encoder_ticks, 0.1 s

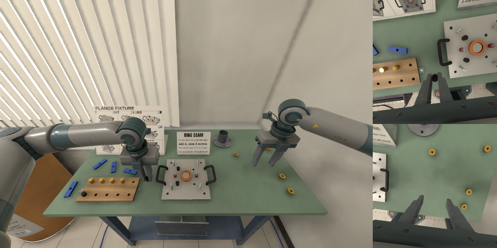R joints 79 63 -72 124 -89 100 -120, 488 -338 297, 0 0 -100, 0 -100 0, 66. L joints 82 42 -83 133 86 -96 90, 444 168 255, 0 0 -100, 1 -100 0, 16. Torso joints 715. Base. Head 0 35. Camera 143 -1 757, 81 0 -58, 0 -100 0
2951,2767,1231,3457,1032,3182,681,66,2977,2527,1108,3558,3031,960,3077,16,715,0,0,2048,2048,2451

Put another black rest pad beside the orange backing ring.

2947,2768,1230,3458,1028,3178,680,66,2980,2404,1095,3506,3020,959,3148,0,718,0,0,2048,2048,2451
